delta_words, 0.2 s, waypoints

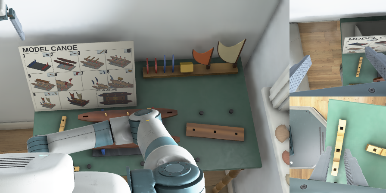R -325 1325 306, 0 100 0, -3 0 100, 30. L -481 1003 670, 0 100 0, 99 0 15, 128. Base. Camera 1362, 0 91 41, 100 0 0

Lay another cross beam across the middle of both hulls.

R down 18 away 1 tipaway 0 L right 0 B500500500
